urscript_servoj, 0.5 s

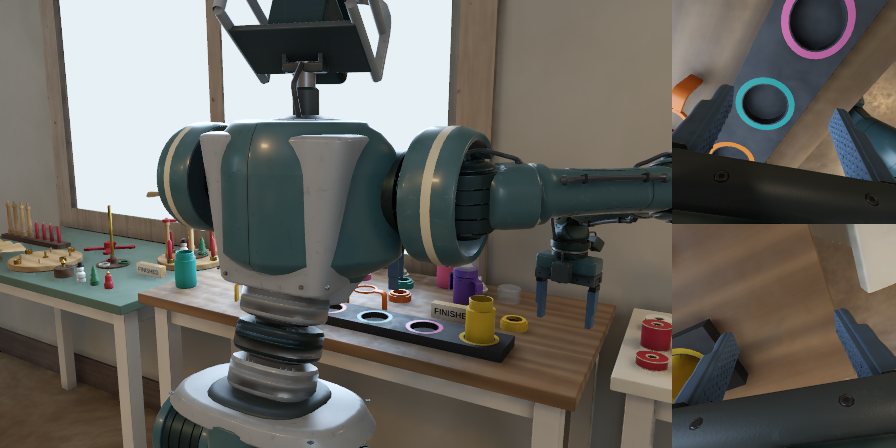R joints 93 54 -108 95 -89 74 -129, 480 -291 88, 0 0 -100, -18 -98 0, 82. L joints 74 23 -78 99 -105 97 1, 443 53 121, 2 -1 -100, -95 -32 -1, 82. Torso joints 395. Base. Camera -666 -482 483, 83 52 -19, 53 -85 0
servoj([1.6294, 0.9368, -1.8842, 1.6659, -1.5617, 1.3000, -2.2431]) # right
rq_move(65) # right
servoj([1.2908, 0.4059, -1.3564, 1.7194, -1.8242, 1.6915, 0.0242]) # left
rq_move(65) # left
set_torso([0.395])
set_base([0.000, 0.000, 0.0000])

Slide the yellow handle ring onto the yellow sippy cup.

servoj([1.6289, 0.9378, -1.8816, 1.6613, -1.5537, 1.3021, -2.2500]) # right
servoj([1.2308, 0.8088, -1.3218, 1.8807, -1.8029, 1.6274, -0.1914]) # left
